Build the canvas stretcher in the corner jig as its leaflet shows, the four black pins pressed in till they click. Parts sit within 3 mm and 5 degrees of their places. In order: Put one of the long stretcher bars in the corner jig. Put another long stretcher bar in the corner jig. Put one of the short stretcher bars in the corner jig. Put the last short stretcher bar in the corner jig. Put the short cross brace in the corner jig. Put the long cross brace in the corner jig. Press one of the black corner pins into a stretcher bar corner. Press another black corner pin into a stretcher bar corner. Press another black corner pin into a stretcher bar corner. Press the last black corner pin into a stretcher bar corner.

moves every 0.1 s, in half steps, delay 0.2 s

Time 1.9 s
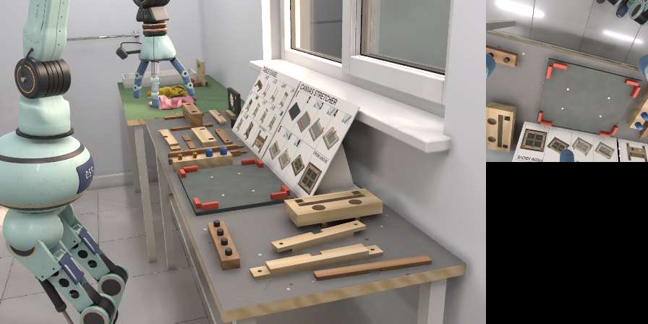C518 R444562578499600500502500600142t500418647i571541647m429541647e377466624

hold
R500506500
R498520500e500520500
R498536500e498540502
R496546501e500552502
R498546500500500500500e500548502
R502548500e502546500
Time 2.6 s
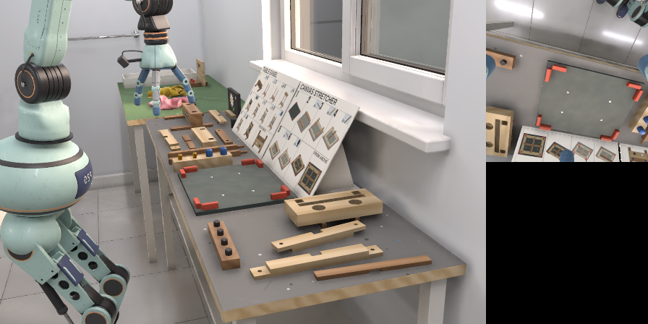C518 R444568578499600500502500600142t500418647i571541647m429541647e378470624

R504540499e500544502
R502534500e498542502
R500536500e498542502
R500540500e498542502
R502536500e498540502
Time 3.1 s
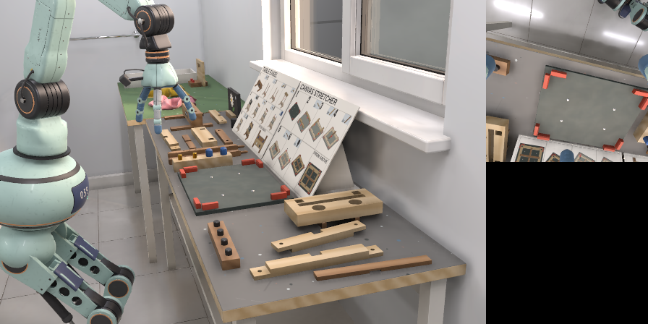C518 R444580578499600500502500600142t500418647i571541647m429541647e378483624

R502524500e497534505
hold
R500500500500500498500
hold
hold
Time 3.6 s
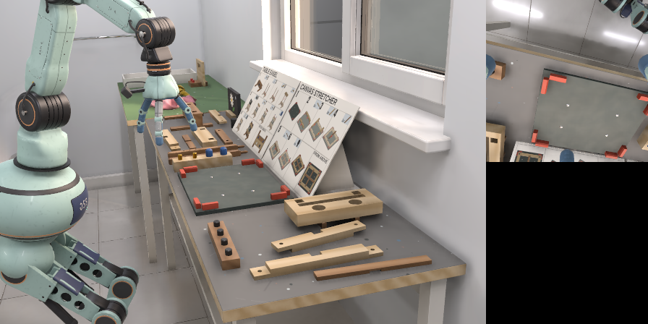C518 R444586578499600500502500600142t500418647i571541647m429541647e377492625

hold
R494508527500494500500t500508500i493496500m507496500
R490514558500486500500t500512500i490494500m510494500
R484518587500478500500t500511500i490495500m510495500
R481522608500472500500t500508499i491495499m509495499
R479524618500468500500t500506500i491495500m509495500
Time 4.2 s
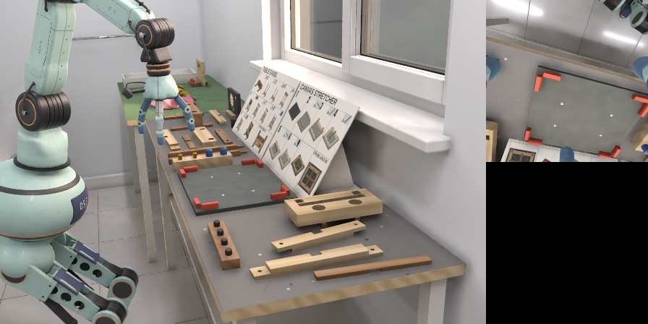C518 R443587584500600500497500600133t500426647i564537647m436537647e375491628

R479524620502466502500t500505500i491494500m509494500
R479524618502464502500t500506500i490494500m510494500
R479524620502462500500t500507500i490494500m510494500
R479524620502462500500t500508500i490494500m510494500
R479526620502462500500t500508500i490494500m510494500
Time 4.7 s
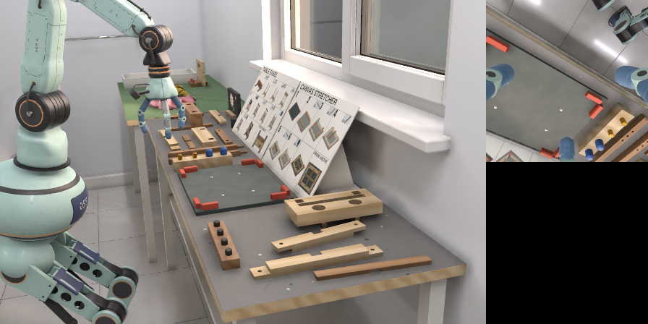C518 R438594615499600499467501594103t500437647i550529647m450529647e365487635

R479526620504460501500t500508500i490494500m510494500
R481524618504460501500t500508500i491495500m509495500
R481524620502460500500t500508500i495498500m505498500
R479524622502458500500t500511500i497498500m503498500
R479524620504458501500t500504500
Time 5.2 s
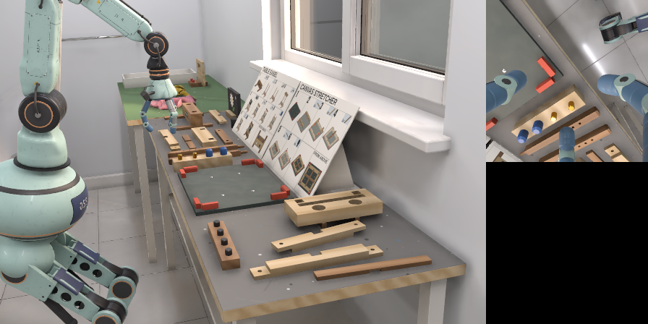C518 R433600647500600499436501577072t500449647i535520647m465520647e362487635

R481524620504458501500t500508498i487493496m513493496
R481526620502458502500t500505500i499500500m501500500
R481526620502460502500t500509498i491495497m509495497
R481524622504460499500t500502501i506503502m494503502
R479524622504460499500
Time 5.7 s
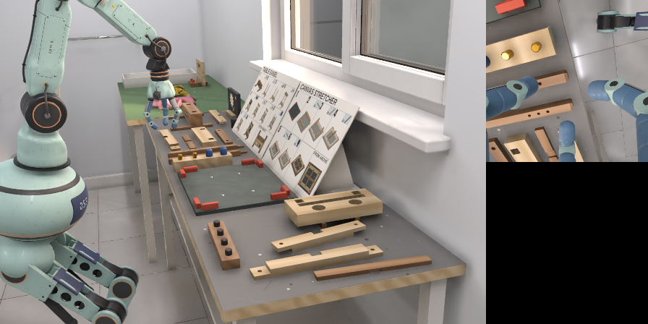C518 R427606680500600499411500546051t500461646i526516645m473516645e371489641

R481524620502460502500t500498501
R481524622502460502500
R482526624502462500500
R479526622502464500500
R481524620504466501500
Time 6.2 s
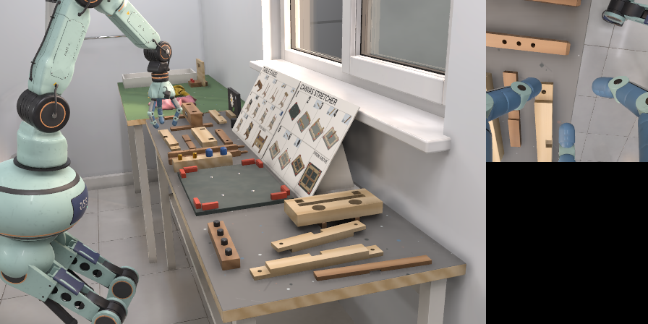C518 R422613712500600499401500510058t500463647i532518647m468518647e381496658

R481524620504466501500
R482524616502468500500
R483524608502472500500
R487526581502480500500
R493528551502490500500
